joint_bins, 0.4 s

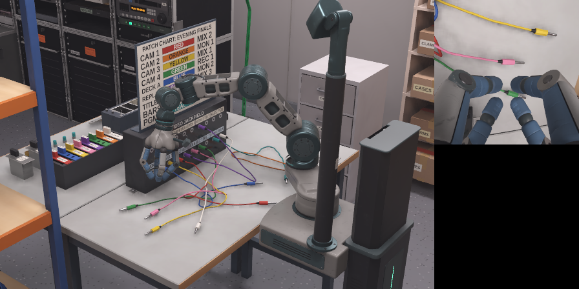R joints 38 -73 33 76 -28 62 9, 530 248 985, -3 25 -97, 62 76 18, 23, tips 0 -21 157, 21 0 158, 0 21 158, -21 0 158. Torso joints 578. Base. Camera -863 1605 2016, 58 -69 -43, -77 -64 0

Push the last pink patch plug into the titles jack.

131 127 130 133 123 116 132 36 128 128 128 128 128 128 128 128 128 128 128 128 128 128 128 128
